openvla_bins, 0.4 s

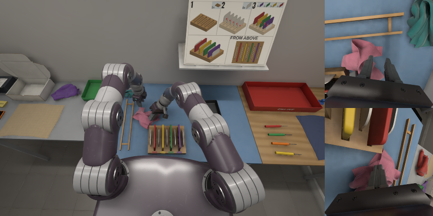R -74 67 940, -52 64 56, -75 -2 -67, 1. L -144 -35 961, 0 53 85, 25 -82 51, 34. Base. Head 5 57. Camera 1672, 0 -54 -84

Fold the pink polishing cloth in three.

129 123 124 133 133 123 0 124 125 125 128 127 125 92 128 128 128 128 128
